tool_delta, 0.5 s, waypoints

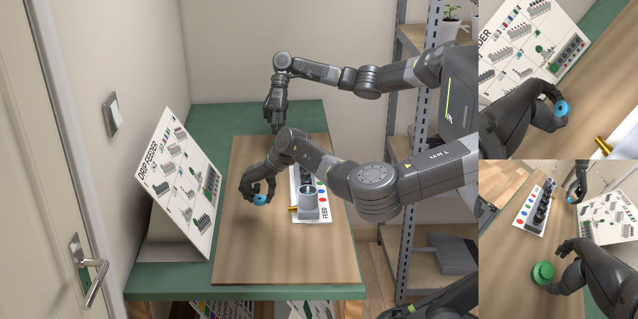R 96 744 1552, 0 100 0, -32 0 -95, 64, tips 14 7 125, 24 86 125, 6 86 125, -10 40 66, -21 39 59. L 6 765 1149, 0 100 0, 93 0 -36, 31, tips 15 -22 124, 24 -68 126, 6 -68 125, -10 -40 61, -21 -40 55. Base. Camera 843, -3 49 87, 100 7 0

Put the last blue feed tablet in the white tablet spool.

R500500500500500500501t500500500i500500500m500500500r500500500l500501499 L538597447499500510485t501488498i499506498m500504499r500499497l500499497 B500500500
